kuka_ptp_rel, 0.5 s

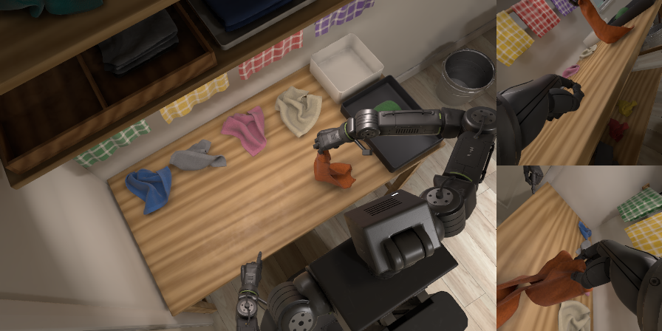R joints 56 67 -74 122 74 -42 -22, 443 -165 1059, 22 0 -98, 31 95 7, 3, tips 13 34 103, 22 49 105, 3 50 106, -11 45 103, -23 44 92. L joints -49 44 -6 116 -75 8 96, 259 232 870, 29 -20 -93, -76 54 -36, 0, tips 28 -65 79, 24 -89 104, 5 -34 54, -8 -32 49, -19 -32 46. Torso joints 880. Base. Camera 57 228 2288, 36 -11 -93, -51 -85 -10

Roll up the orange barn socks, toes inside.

R: PTP_REL {A1 -3.13, A2 -10.01, A3 -2.82, A4 -5.61, A5 -7.33, A6 0.02, A7 2.34}
R: GRIP(0.0)
R: SET_thumb({thumb_x -2.0, thumb_y -10.6, thumb_z 7.1})
R: SET_index({index_x 0.5, index_y 6.1, index_z 3.5})
R: SET_middle({middle_x -0.3, middle_y 3.4, middle_z 2.0})
